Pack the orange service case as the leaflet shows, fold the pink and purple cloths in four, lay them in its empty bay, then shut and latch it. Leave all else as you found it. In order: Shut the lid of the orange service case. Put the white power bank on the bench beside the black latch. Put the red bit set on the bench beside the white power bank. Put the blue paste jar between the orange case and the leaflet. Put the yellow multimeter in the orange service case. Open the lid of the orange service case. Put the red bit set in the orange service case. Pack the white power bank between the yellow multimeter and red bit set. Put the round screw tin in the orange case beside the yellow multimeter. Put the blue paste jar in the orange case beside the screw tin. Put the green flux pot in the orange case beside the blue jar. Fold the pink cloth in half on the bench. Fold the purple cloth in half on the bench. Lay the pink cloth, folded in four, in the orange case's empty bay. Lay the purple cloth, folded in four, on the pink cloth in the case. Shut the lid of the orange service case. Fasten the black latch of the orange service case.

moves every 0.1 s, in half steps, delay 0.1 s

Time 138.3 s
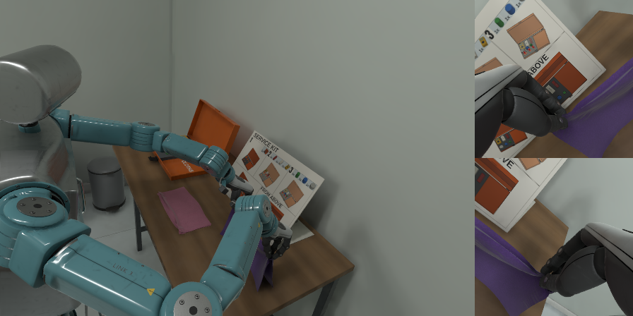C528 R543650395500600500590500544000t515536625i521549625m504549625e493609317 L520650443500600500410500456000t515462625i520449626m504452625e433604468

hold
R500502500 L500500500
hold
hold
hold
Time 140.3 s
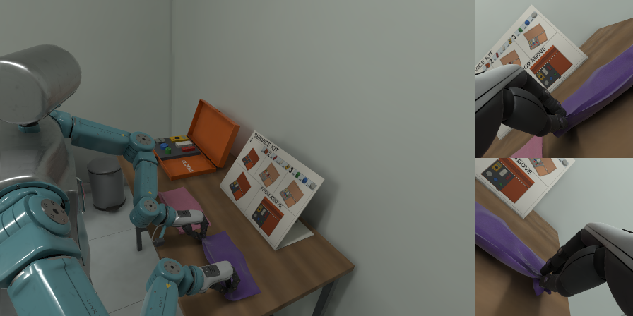C528 R512673380539590520581456540000t515536625i521550625m504548625e474619290 L488673427540590519419544460000t515462625i520449626m504452625e425622475

R468524484504500493500 L468524484504500493500e496524485
R481514491 L481514491e495512491
R495504497499500498500
hold
hold
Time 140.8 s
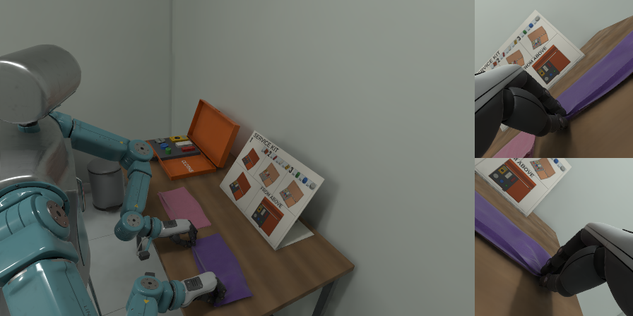C528 R505678376545587522578450538000t515536625i521550625m504548625e471621288 L482678424545587522422550461000t515462625i520449626m504452625e424627472

hold
hold
R502500499
R504502499
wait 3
R500500500t502513496i499493497m500499499 Lt502487495i500509496m500502498
R500498500t501501498i500508501m500510501 L500500500t501499498i501496500m500491500
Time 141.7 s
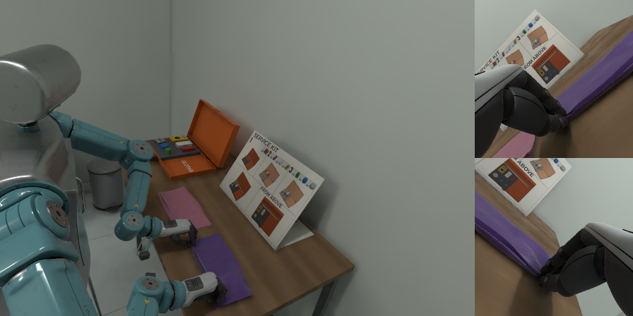C528 R506678376545587522578450538000t515536625i521550625m504548625e471621288 L482678424544587522422550461000t515462625i520449626m504452625e424627472

Rt500488500i500518501m500522501 L500498500t500515500i501484501m500478502
R500496500t500482500i500521500m500525501 L500496500t500519500i501478500m500475501
R500496500i500517500m500517500 L501496502t500517500i500481499m500483499
R500496500t500487500i500510499 L500498500t500515500i500490499m500493499
R500498500t500489501 L500498500t500513500
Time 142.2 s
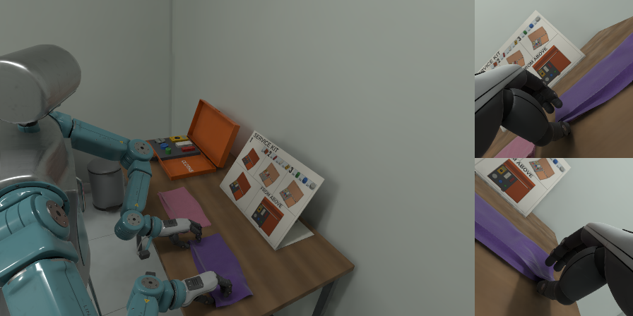C528 R506677376545586522577450538030t515526624i521570626m504573626e471621288 L482677424545587522422550461030t515473624i521429626m504427626e424627472

R500494500t500490501 L500494500t500512500
R501476502498498501500 L496478501501502502500t500511501
R501458504496494501500t500494500 L493460504501504504500
R505452511490486501500t500501500 L492450515501512512500t500499501e503458539
R505458517484476502500t500504500 L489456526502520522500t500494500e495444555
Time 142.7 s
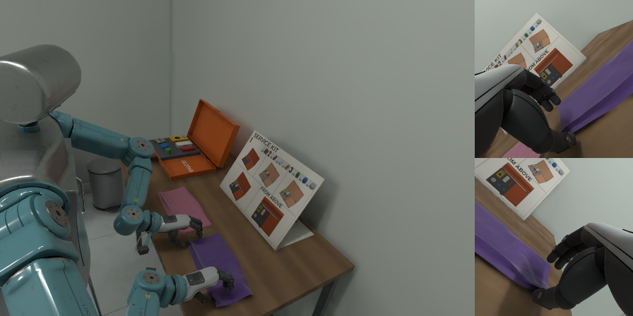C528 R506672377544587522577451541045t515515625i521575625m504575625e471618287 L481672424544587522421549463047t515487624i521426625m504425625e424624474

R502470520482470503500 L491470534503524526500
R498484521482468503500t500503500 L491486534505524526500t500496500
R495494520482468503500 L491494534505526524500
R497496520483468505500 L491496536503526524500
R498496521485470504500 L492496538503526524500
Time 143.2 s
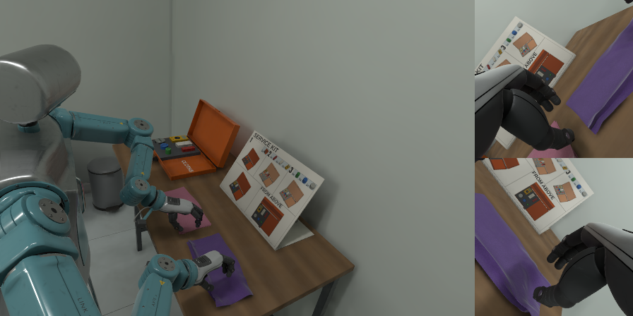C528 R506665382537591518564461566041t515519625i521575625m504575625e473611286 L478666432528594517406531483041t515481624i521426625m504425625e420612489

R500496521485470504500 L491496536505528524500e474452541
R502498520485468504500 L491496536505528524500
R504496522485466506500 L492496538504528522500
R504496522485466506500 L492496538504528520500
R504496522487468506500 L490496538505530517500
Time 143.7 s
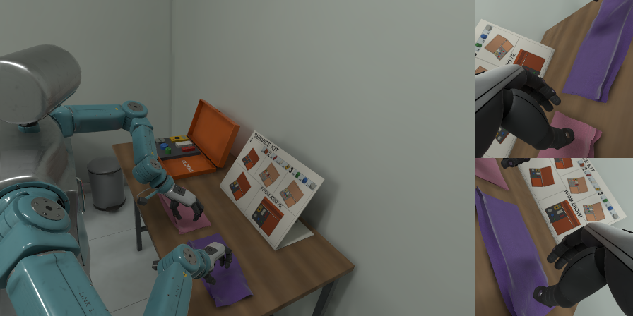C528 R505665387528595514543475587041t515519625i521575625m504575625e477608288 L475665442511598516401510509040t515481624i521426625m504425625e413600500

R504496522487468506500 L489496541505532517500
R502496522487466506500 L489496541502532516500
R502496522488466508500e527484530 L489496543502532514500e471460521
R502496522488466508500 L487496543499534513500e468460519
R504496522490466507500 L487496543498534509500e468466518
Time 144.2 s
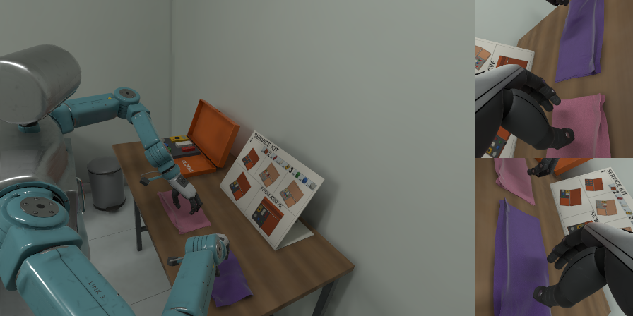C528 R506664393519598509515488598041t515519625i521575625m504575625e483605295 L471664453502598518407495537040t515481624i521426625m504425625e405590507

R502498522490466507500 L487496543496536507500e469472515
R502496522490466507500 L485498544494536508500
R504496522492466509500 L487496543493534506500
R504496522492466509500 L487496543491534505500
R502496522492466509500 L487496543488534503500
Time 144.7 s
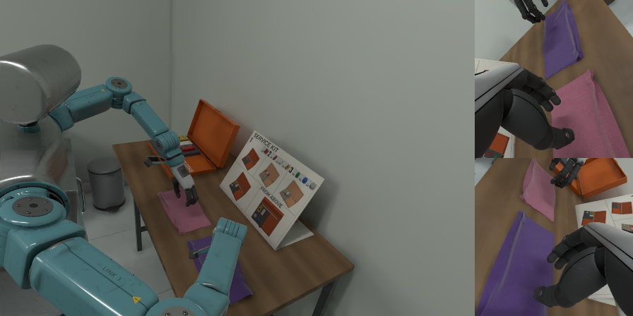C528 R507663399510599505484497599041t515519625i521575625m504575625e489604305 L468663464500599513424491564040t515481624i521426625m504425625e396584511

R503496524492466509500 L487498541486534502500
R504498522494468510500 L488498539486534502500
R503498518496474507500 L490498532488528501500
R501498512497480505500 L493498521492518500500
L496498509496510501500
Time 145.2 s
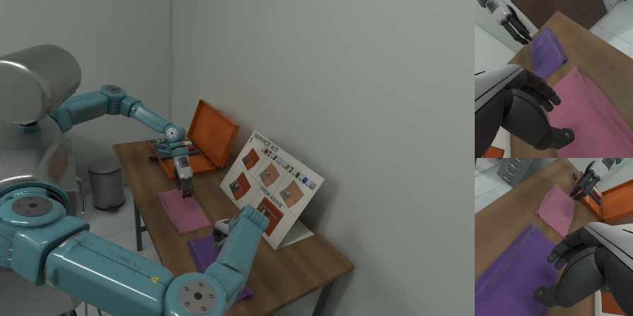C528 R507662404501600501457500590041t515519625i521575625m504575625e494606318 L465662474500600502446499584040t515481624i521426625m504425625e389593515

hold
hold
hold
R496526501500502500500 L501526496e508506498
R492552502500504500500 L504552493e515518494
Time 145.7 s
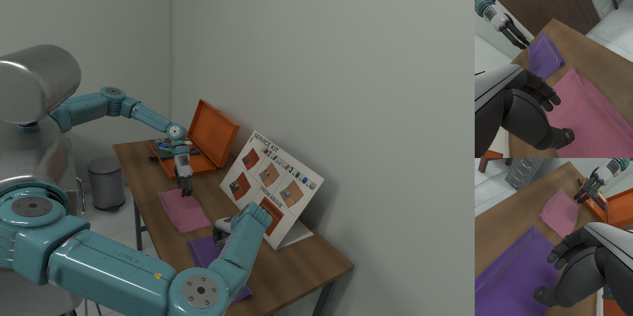C528 R507661405500600500453500588041t515519625i521575625m504575625e495606320 L465662475500600500450500586040t515481624i521426625m504425625e389594515

R490574503500504500500 L506574490e518534491
R491578505500504500500 L506576492e518540489
R492562502 L503560495e514532490
R496534501 L501534498
R500514500 L499514498
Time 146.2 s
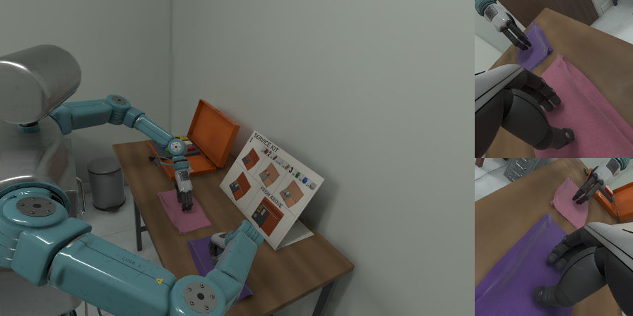C528 R505678406500600500455500589041t515519625i521575625m504575625e493613321 L466678473499600500450500586040t515481624i521426625m504425625e393602512

L500506500
hold
hold
Rt500503500i500498500m500497500 Lt500497500i500502500m500503500
Rt500505500i500495500m500495500 Lt500495500i500505500m500505500
hold
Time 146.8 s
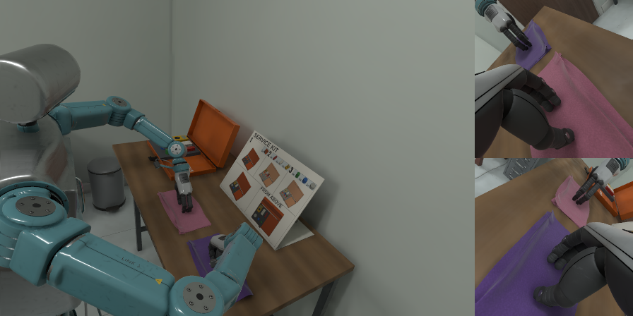C528 R505679406500600500456500590039t515519625i521574625m504573625e493614322 L466679473500600500450500586039t515481624i521427625m504427625e393603512

Rt500505500i500495500m500495500 Lt500495500i500505500m500505500
Rt500505500i500495500m500495500 Lt500495500i500505500m500505500
Rt500505500i500495500m500495500 Lt500495500i500505500m500505500
Rt500506500i500495500m500495500 Lt500495500i500505500m500505500
Rt500506500i500495500m500495500 Lt500494500i500505500m500505500
